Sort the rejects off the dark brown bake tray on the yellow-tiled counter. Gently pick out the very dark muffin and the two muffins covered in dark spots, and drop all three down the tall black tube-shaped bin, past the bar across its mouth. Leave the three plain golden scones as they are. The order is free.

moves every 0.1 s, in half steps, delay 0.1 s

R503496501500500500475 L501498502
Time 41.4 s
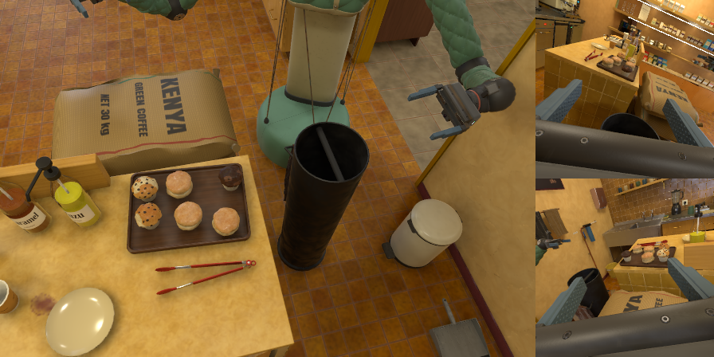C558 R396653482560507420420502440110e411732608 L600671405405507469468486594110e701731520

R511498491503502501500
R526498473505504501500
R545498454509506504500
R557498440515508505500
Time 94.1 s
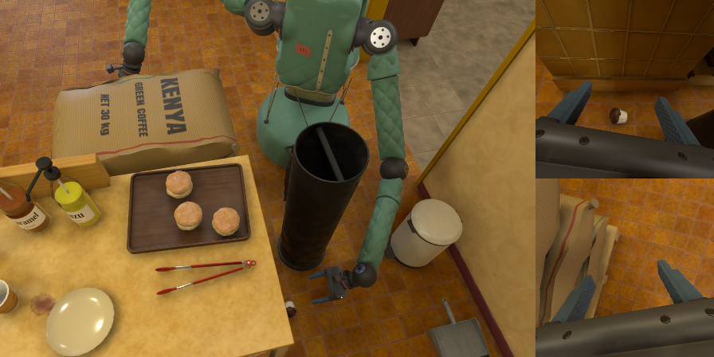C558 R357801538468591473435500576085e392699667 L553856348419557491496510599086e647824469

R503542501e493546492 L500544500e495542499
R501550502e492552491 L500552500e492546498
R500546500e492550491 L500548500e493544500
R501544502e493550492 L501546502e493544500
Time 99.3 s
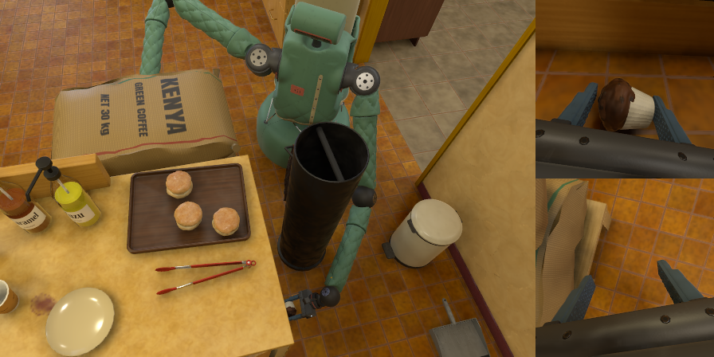C558 R357858538468591472435500576085e392756667 L535929345418556485491513599071e630883467

L500498500500500500497
L500498500500500500496
hold
L500496500500500500497
hold
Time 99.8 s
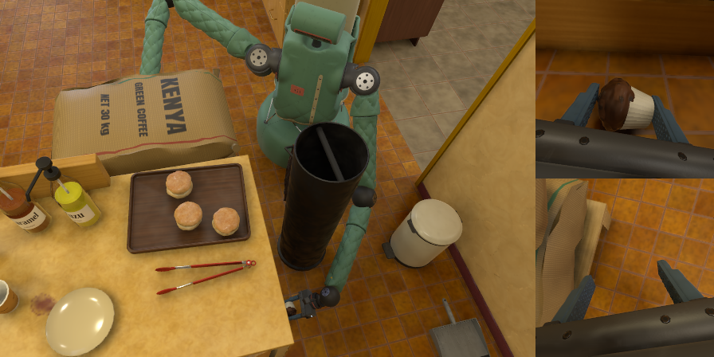C558 R357858538468591472435500576085e392756667 L535929345419556485491513599065e630883467

L500496500500500500497
hold
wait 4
L501498502500500500497
L501498502500500500496
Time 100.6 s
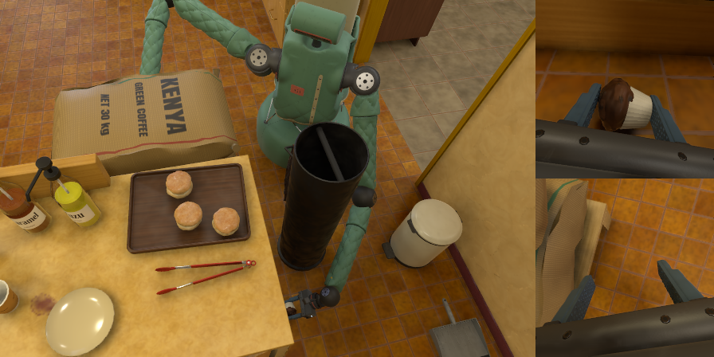C558 R357858538468591472435500576085e392756667 L535929345419556485491513599063e630883467

L500498500500500500509
hold
L500498500498500501497
hold
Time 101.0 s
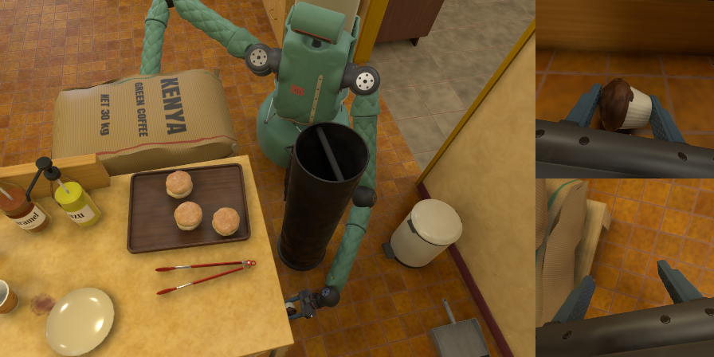C558 R357858538468591472435500576085e392756667 L535929345419556485491513599062e630883467

hold
L500496500500500500496
L500496500500500500509
L500496500500500500497
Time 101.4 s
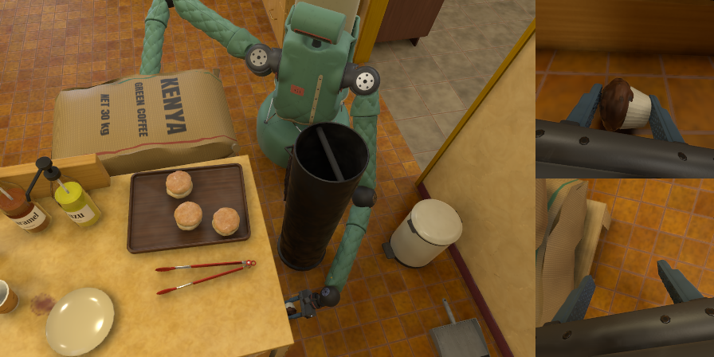C558 R357858538468591472435500576085e392756667 L535929345419556485491513599059e630883467

L500496500500500500496
L500496500500500500509
hold
hold
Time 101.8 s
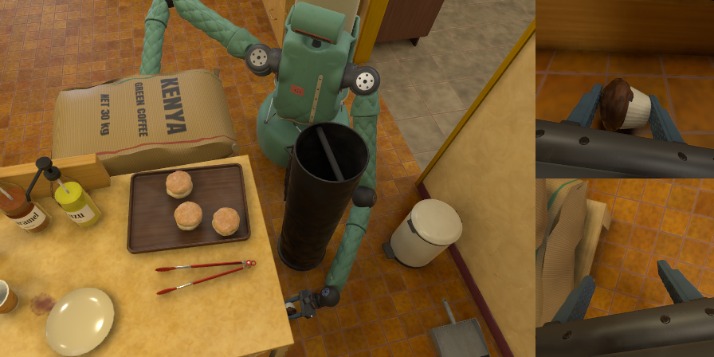C558 R357858538468591473435500576085e392756667 L535929345419556485491513599059e630883467

L500498500500500500497
L500498500500500500509
hold
hold
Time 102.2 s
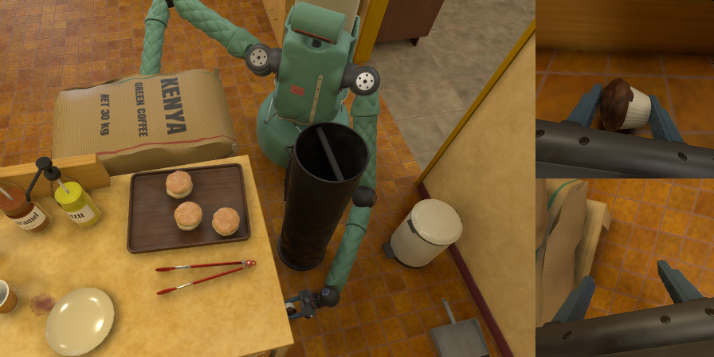C558 R357858538468591472435500576085e392756667 L535929345419556485491513599059e630883467

hold
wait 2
L505484501
L511468503
L523454503
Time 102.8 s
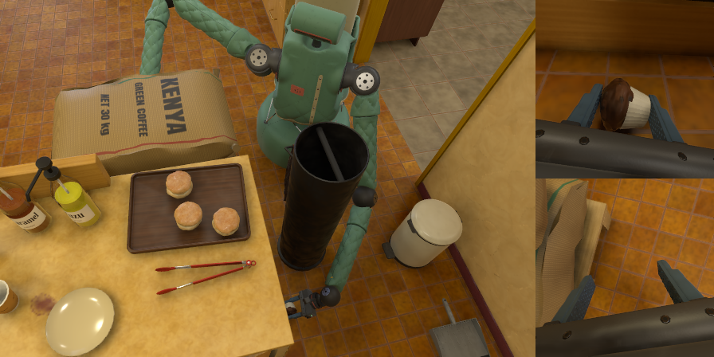C558 R357858538468591473435500576085e392756667 L536928345419556485491513599059e631883467

L533450504e530504508
L544450506e538504510
L554452507
L555454506
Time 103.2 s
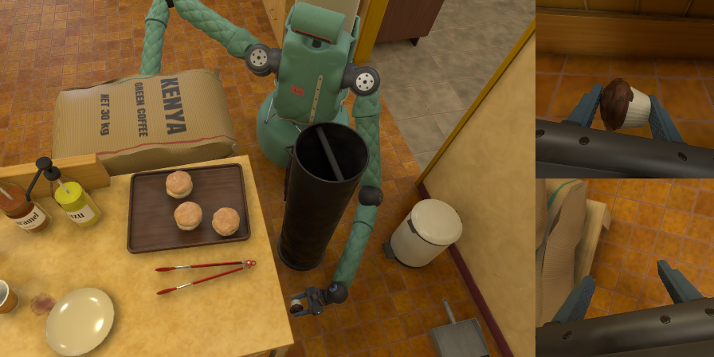C558 R357858538468591472435500576085e392756667 L543918346419557485491513599059e638883469

L551462507
L541470506
L535474504
L518484503
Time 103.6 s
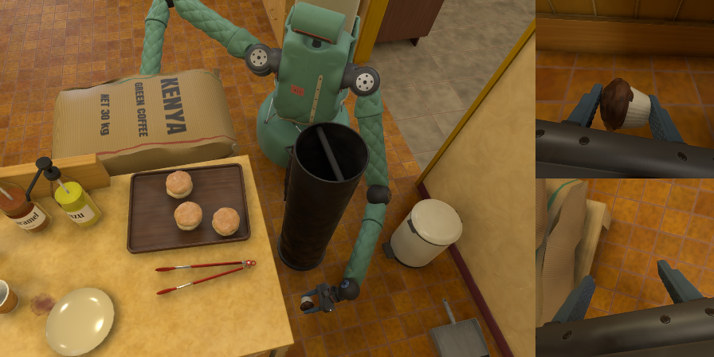C558 R357857538468591472435500576085e392756667 L553911347419556485491513599059e648882470

hold
hold
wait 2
R501494502 L500494500
R501488502e496494493 L500488500e494494501
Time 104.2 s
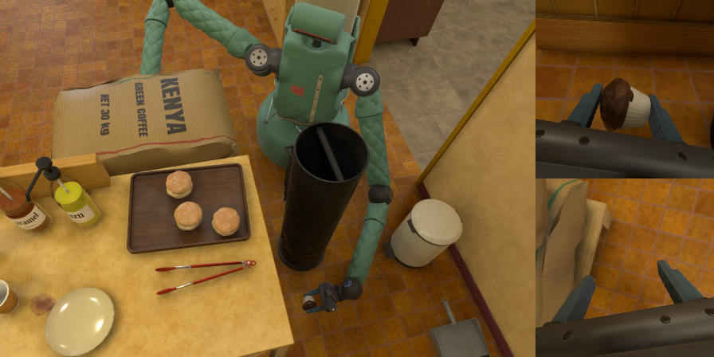C558 R357858538468591472435500576085e392756667 L555910348419556485491513599059e650882471

R500478500e494484494 L500480500e494486501
R500472500e494478494 L500474500e494476501
R500468500e494474494 L503468501e497470502
R503462501e494468494 L501460502e498464501
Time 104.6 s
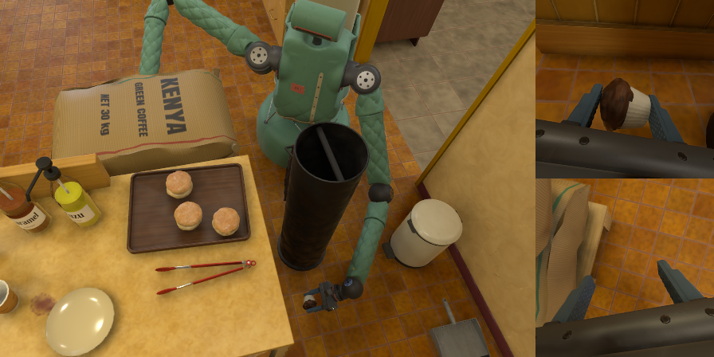C558 R357853538468591472435500576085e392753667 L555906348419556485491513599059e650879471

R503454501e495462496 L500454500e497460499
R501450502e497462495 L500450500e497458499
R500444500e498460497 L500444500e499456498
R500446500e498460497 L502446499e499456498
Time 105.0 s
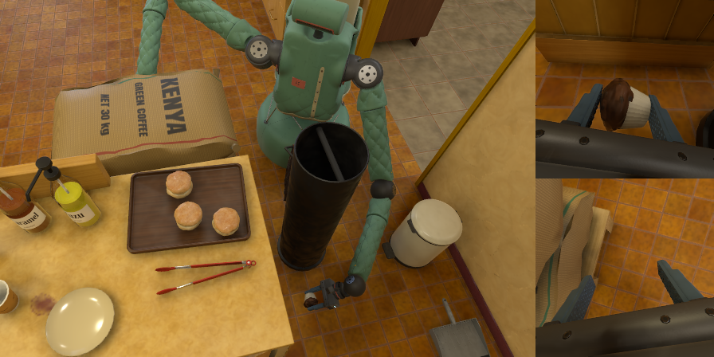C558 R357844538468591473435500576085e392745667 L555897348419556485491513599059e650871471

R500452500e494462494 L500454500e497458499
R500454500e494462494 L500456500e497458499
R503458501e494464494 L501458502e497460499
R503456501e494462494 L501456502e497460499
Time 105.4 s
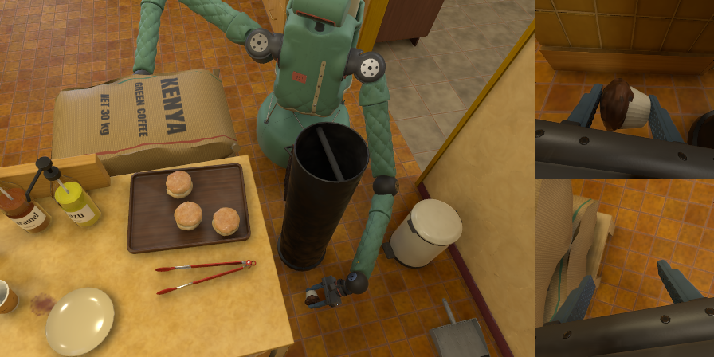C558 R357835538468591473435500576085e393736667 L555887348419556485491513599059e650862470

R500458500e494464494 L500460500e496460500
R500454500e494464494 L500456500e495458499
R501456502e494464494 L500456500e496460500
R501456502e494462494 L500456500e496460500
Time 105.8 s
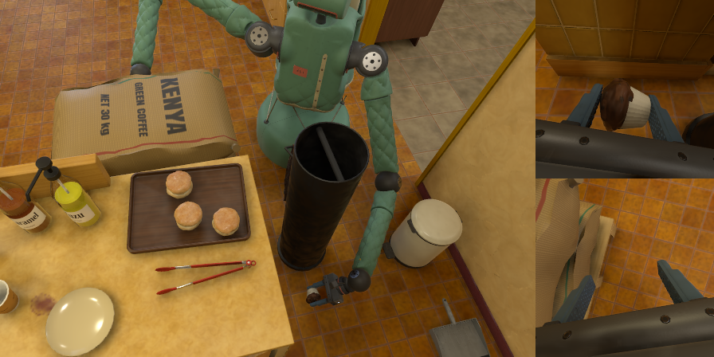C558 R357826538468591473435500576085e393727667 L555879348419556485491513599059e651853471

R501454502e494462494 L500456500e497460499
R502458499e493466492 L501458502e496460500
R502454499e494464494 L501454502e496458500
R501456502e494462494 L500456500e496458500
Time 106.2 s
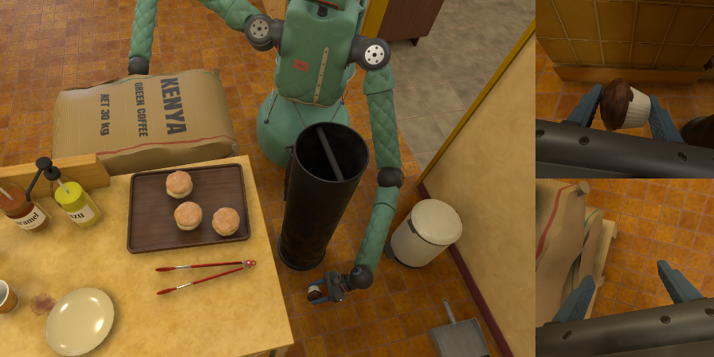C558 R357818538468591473435500576085e393718667 L555870348419556485491513599059e651845471

R501454502e496462493 L502456499e496458498
R501456502e494464494 L503456501e496460498
R500454500e494464494 L501454502e496458500
R501456502e493462492 L500456500e495458499
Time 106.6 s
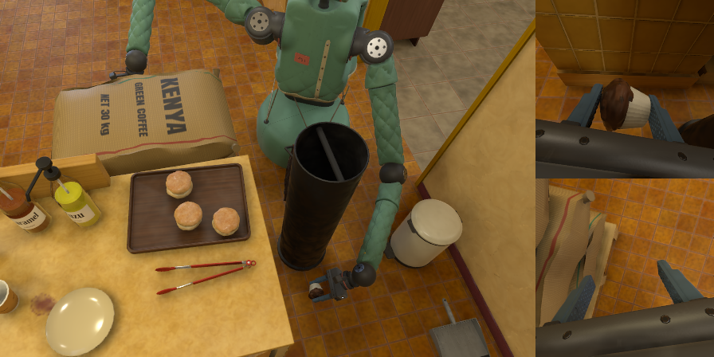C558 R357809538468591473435500576085e393710668 L555861348419556485491513599059e651836471

R503456501e493464492 L500456500e495458499
R503456501e494464494 L500456500e495460499
R500454500e494464494 L501456502e495460499
R501454502e493464492 L501456502e495458499
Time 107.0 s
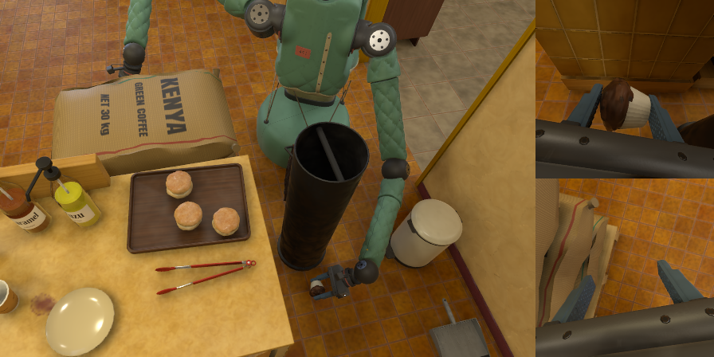C558 R357800538468591473435500576085e393701668 L555853348419556485491513599059e651828471

R501454502e493464492 L501454502e496456498
R503454501e493460492 L500452500e496454498
R503454501e493462492 L502454499e496456498
R500454500e493464492 L500456500e495458499
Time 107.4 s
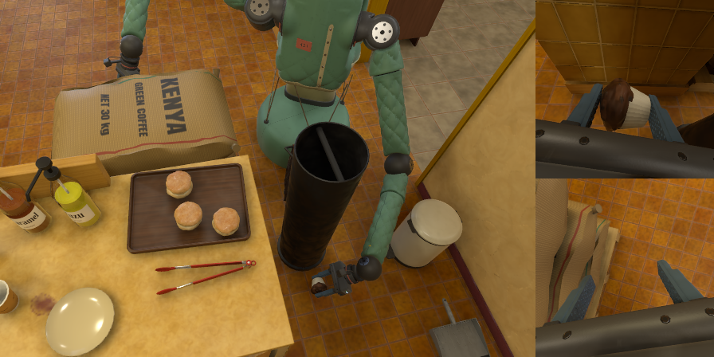C558 R357791538468591473435500576085e393692668 L555844348419556485491513599059e651819471

R500456500e493464492 L501458502e493460500
R501458502e493464492 L501458502e493460500
R503454501e493464492 L500456500e495458499
R503454501e494464494 L502454499e495458496
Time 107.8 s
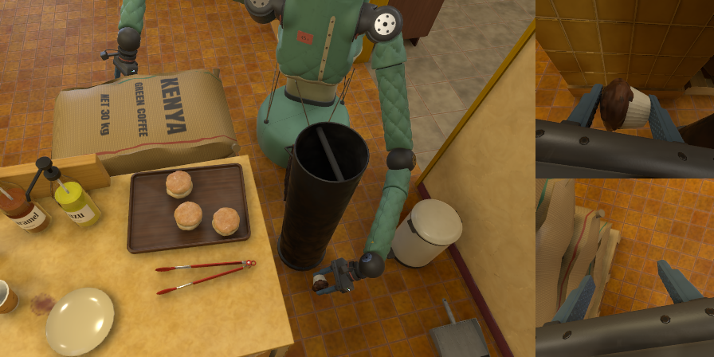C558 R357783538468591473435500576085e393683667 L555835348419556485491513599059e651810471

R501456502e493466492 L503456501e496460498
R501458502e493466492 L501458502e495460499
R501456502e493466492 L501458502e495460499
R503456501e493466492 L500456500e493458497
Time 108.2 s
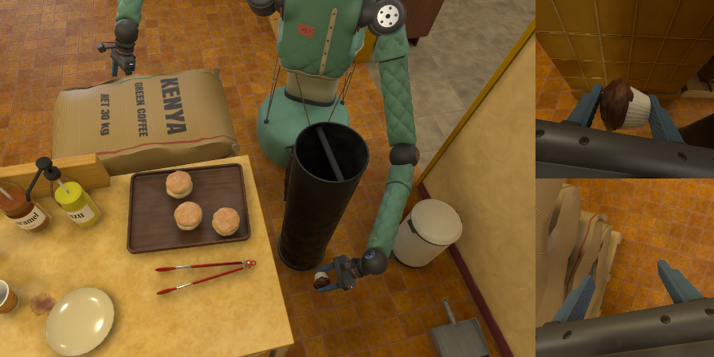C558 R357774538468591473435500576085e393675668 L555827348419556485491513599059e651802471

R503454501e493464492 L500454500e493458497
R501458502e493466492 L501456502e493460497
R501458502e493466492 L501458502e495460499
R501460502e493468492 L503460501e495460499
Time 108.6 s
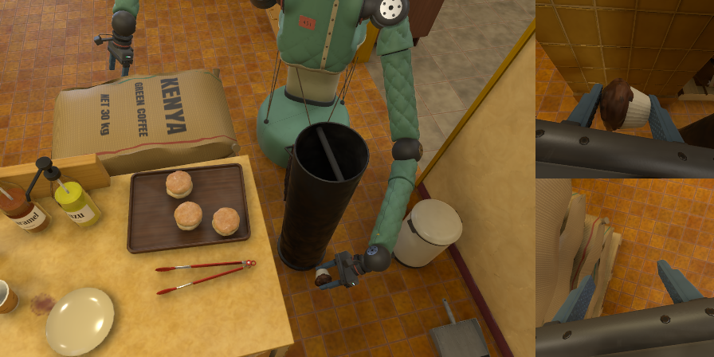C558 R357766538468591473435500576085e393666668 L555818348419556485491513599059e651793471

R503460501e492468491 L500462500e492460498
R503466501e491470489 L501468502e490462499
R503474501e491476489 L501476502e490470499
R501482502e491486489 L503482501e492480498
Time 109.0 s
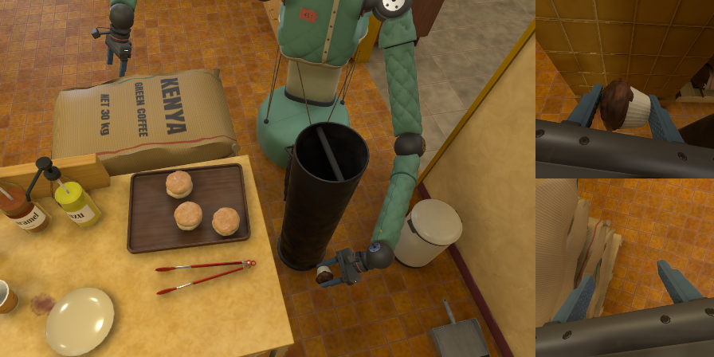C558 R357759538468591472435500576085e393659667 L555811348419556485491513599059e651785471

R501490502 Le493490497
L500492500
hold
hold
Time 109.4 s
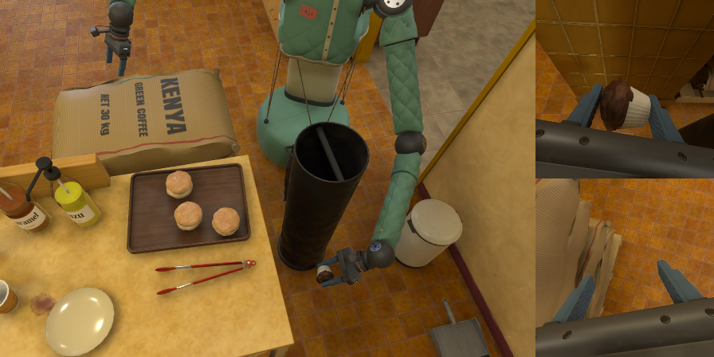C558 R357758538468591473435500576085e392656667 L555810348419556485491513599059e650782471

L503496501
hold
L505482504
L505458509
L509432511
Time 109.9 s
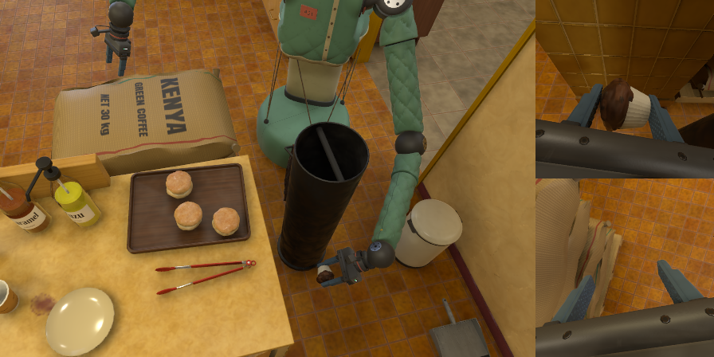C558 R357758538468591473435500576085e392656667 L555809348419556485491513599059e651782471

L511414514502498499500
L516402516502498496500
L516394519503496493500e529472487
L519390519505496492500e526470485
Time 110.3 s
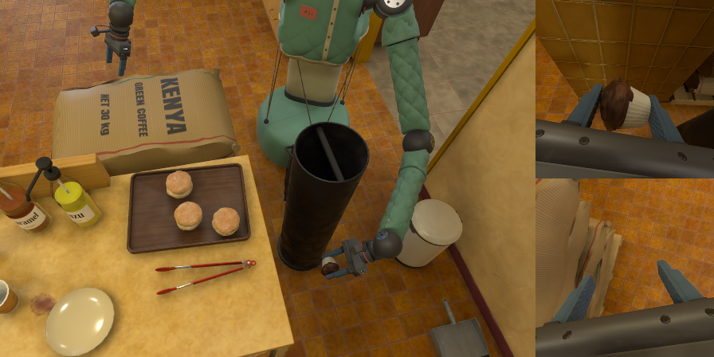C558 R357758538468591472435500576085e392656667 L557793350420558485490513599059e658779470

L517390520507496491500
L519388519505494490500
L517390520505494490500
L519388519505494490500e516452472
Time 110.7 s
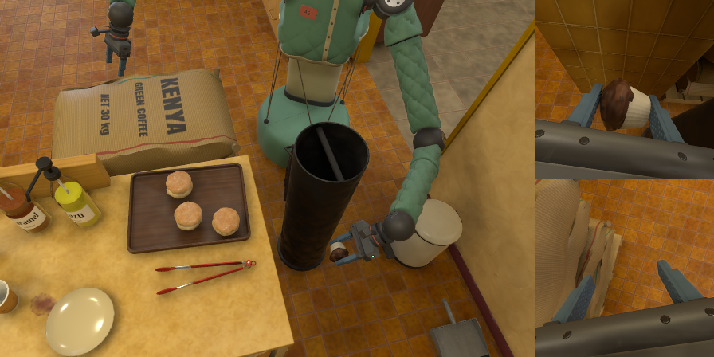C558 R357758538468591472435500576085e392656667 L560771354425564484487510599059e665771467

L519390519507494489500e509450469
L519386519506492487500e507446465
L519386519506492487500e504442465
L521392523506492487500e503442466
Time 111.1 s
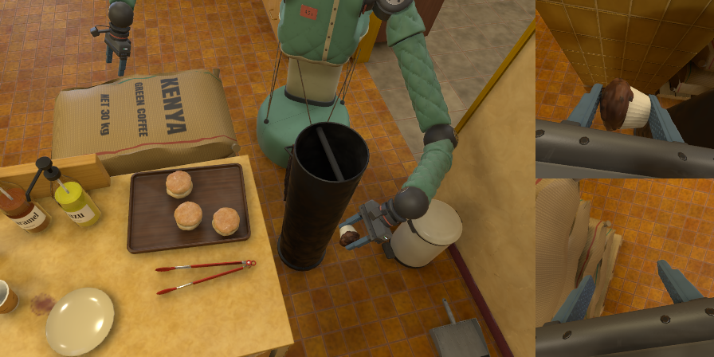C558 R357758538468591473435500576085e392656667 L564748358431571483482507598059e669760461

L519390528508494486500e502440468
L517396536508494486500
L515398545506494487500
L514408559507492489500
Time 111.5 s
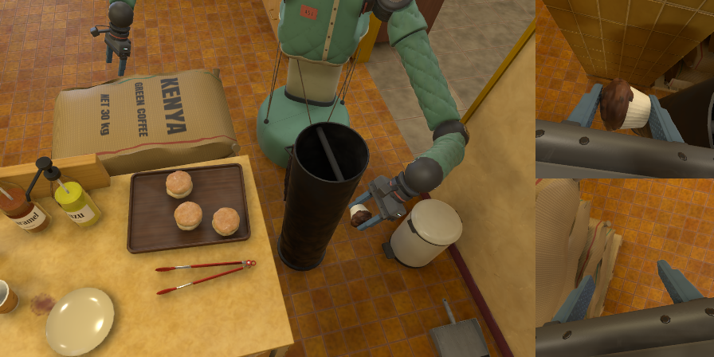C558 R357758538468591473435500576085e392656667 L567726364440578483478504597059e671748455

L514414573507492489500
L509432588505494490500e510474494
L506452599505496490500e519480500
L503474610505496490500e542468508
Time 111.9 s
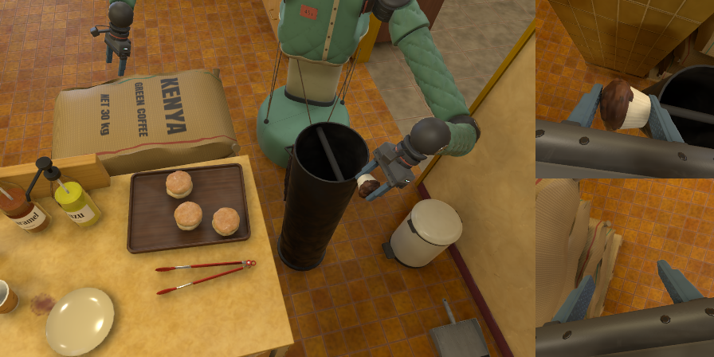C558 R357758538468591472435500576085e392656667 L570709378447583483472502596059e675739452

L501492611507496491500e545474513
L500502612506496494500
L497510611504498495500
L495526608
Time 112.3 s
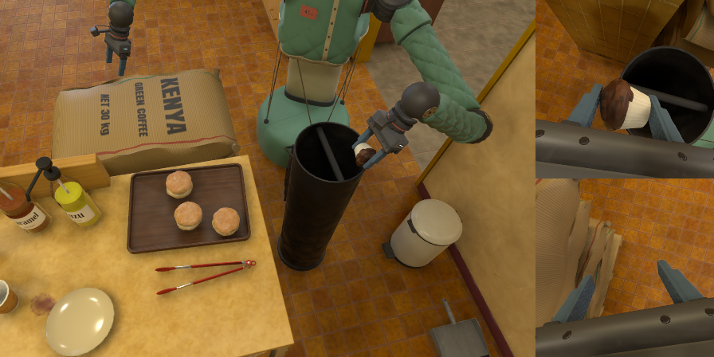C558 R357757538468591472435500576085e392656667 L570706401454587484469501595059e684735455

L496546598502500499500
L497564576
L499574552
L501574529
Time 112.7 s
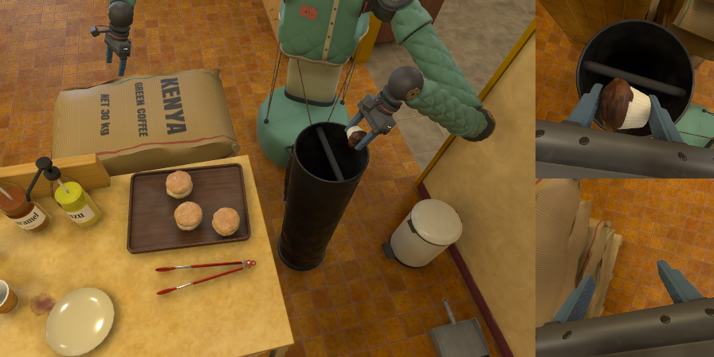C558 R357758538468591472435500576085e392656667 L568715421455588484468501595059e690740461

L500566512
L500556504
L501544502
L504526502
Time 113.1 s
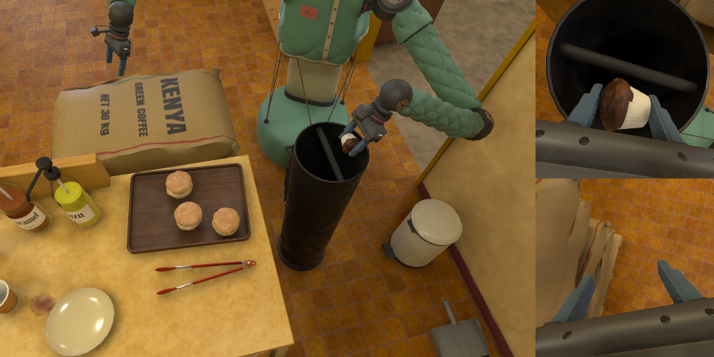C558 R357758538468591472435500576085e392656667 L568729424455588485468500595059e694746467

L503510501
L503500501
hold
hold
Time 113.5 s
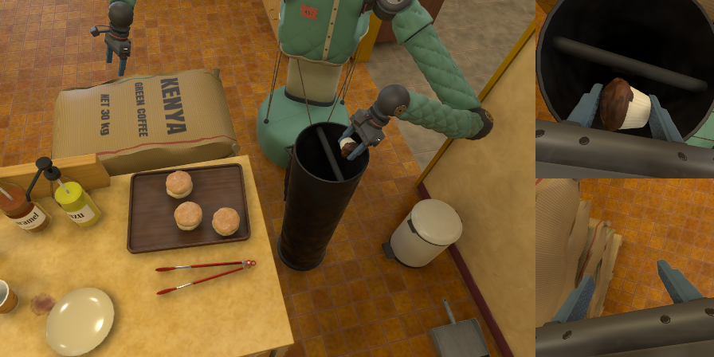C558 R357758538468591472435500576085e392656667 L568733424455588485468500595059e695748469

hold
hold
hold
L503498501e493508500
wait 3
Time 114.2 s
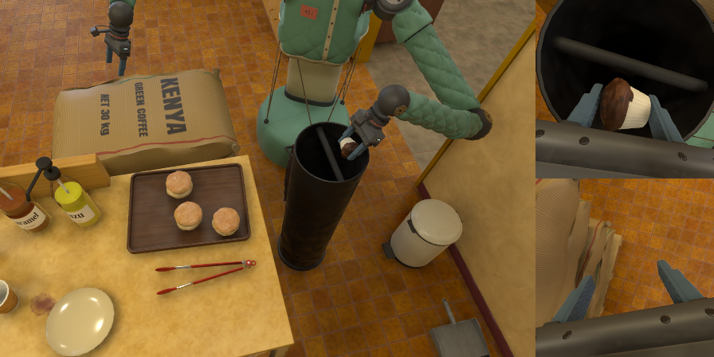C558 R357758538468591473435500576085e392656667 L568733424455588485468500595059e695748469

L504496502500500500526
hold
hold
hold
hold
